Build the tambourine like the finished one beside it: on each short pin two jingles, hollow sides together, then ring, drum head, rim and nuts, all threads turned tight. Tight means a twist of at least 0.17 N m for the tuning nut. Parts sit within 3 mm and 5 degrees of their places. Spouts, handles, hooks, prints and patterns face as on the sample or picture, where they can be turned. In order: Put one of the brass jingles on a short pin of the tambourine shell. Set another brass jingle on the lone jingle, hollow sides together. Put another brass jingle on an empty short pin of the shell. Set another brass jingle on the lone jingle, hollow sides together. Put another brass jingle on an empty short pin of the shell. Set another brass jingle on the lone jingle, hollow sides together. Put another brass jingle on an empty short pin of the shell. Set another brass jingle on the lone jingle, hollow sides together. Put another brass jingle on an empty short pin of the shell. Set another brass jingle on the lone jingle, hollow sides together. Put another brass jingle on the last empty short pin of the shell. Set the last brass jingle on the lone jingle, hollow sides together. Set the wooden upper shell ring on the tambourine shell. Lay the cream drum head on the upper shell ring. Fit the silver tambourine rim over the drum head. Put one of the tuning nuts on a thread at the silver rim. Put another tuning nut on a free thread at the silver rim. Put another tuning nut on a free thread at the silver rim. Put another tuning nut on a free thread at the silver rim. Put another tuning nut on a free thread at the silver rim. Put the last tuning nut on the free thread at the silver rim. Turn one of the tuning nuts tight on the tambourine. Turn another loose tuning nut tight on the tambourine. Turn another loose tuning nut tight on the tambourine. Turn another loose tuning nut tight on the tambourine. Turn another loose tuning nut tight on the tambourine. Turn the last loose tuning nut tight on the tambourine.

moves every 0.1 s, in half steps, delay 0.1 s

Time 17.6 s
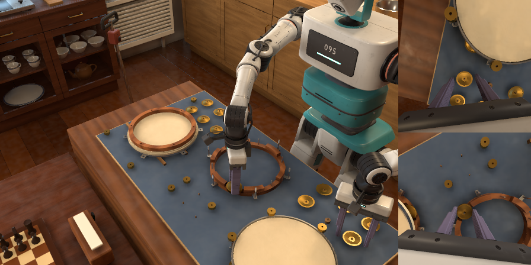C538 R517726466498600497496503600046e541650539 L594729416500600500414500551064e666641424

hold
R500500500498500500512 L500500500500498500480
hold
hold
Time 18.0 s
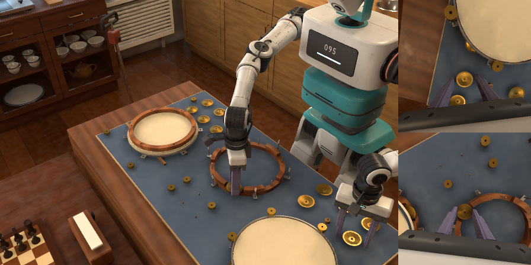C538 R517726466498600496496504600046e540650540 L594729416500600500414500551064e666641424

hold
hold
hold
hold
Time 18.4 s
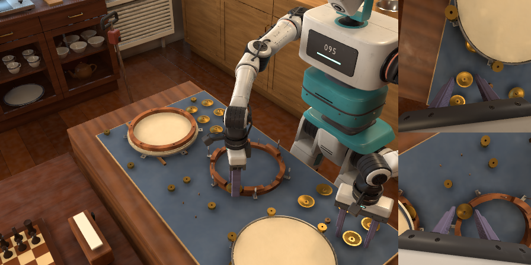C538 R517726466498600496496504600058e540650540 L594729416500600500414500551056e666641424

hold
R500496500 L498494500
R500470500 L498472502500500500497
R499444506500498500500 L495448505
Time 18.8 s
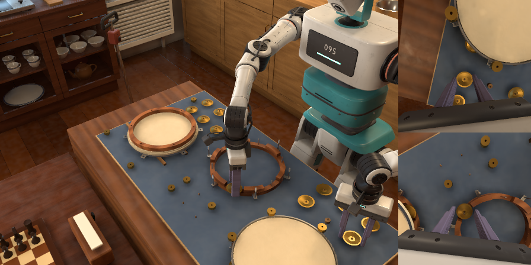C538 R517725466498600496496504600058e540650540 L594728416500600500414500551046e666641424

R495446530502496500500 L484442515
R491464555502494500500 L468446525
R487478573500492498506 L452458538500498500500
R487490591500490498500e431460595 L435476551
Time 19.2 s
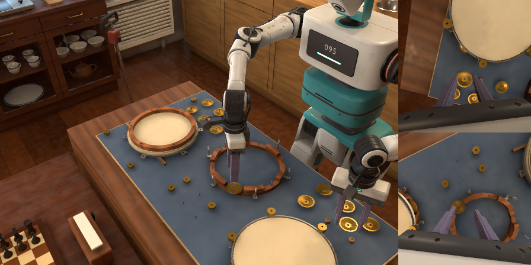C538 R515715474498600496492503600058e532642548 L589716420500600500414500550046e665638424

R486498606500490498500 L425494561500498500500
R487500612502488498500 L420500564500496500500
R485502611502488498500 L419500566e414478509
R485502609502488498500 L419500566500498502500e412480515
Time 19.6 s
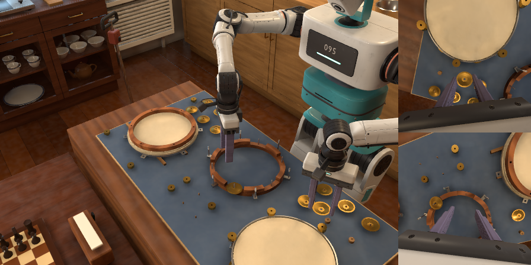C538 R512714497498600496484504599064e518634570 L573714433500600500412500548046e649634424

R485502609503488497500 L419500566500498502500e411486521
R485500609504488499500 L419500566500496502500e412492525
R485500611504488499500 L420500564e415494530
R485500611502488498500 L420500564502498502500e416496536
